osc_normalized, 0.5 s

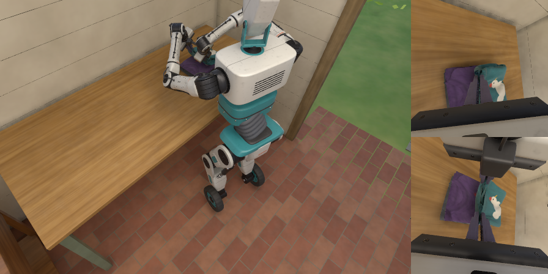R 499 -36 137, 52 -38 -76, 21 -81 55, 6. L 619 -9 136, 32 -48 -82, 21 -81 55, 5. Base. Camera -606 686 1053, 50 -34 -79, -54 -84 2

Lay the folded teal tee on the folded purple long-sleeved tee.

[-0.035, 0.123, -0.217, 0.007, 0.011, -0.004, 0.89, -0.036, 0.121, -0.213, 0.007, 0.005, 0.010, 1.00, 0.000, 0.000, 0.000]
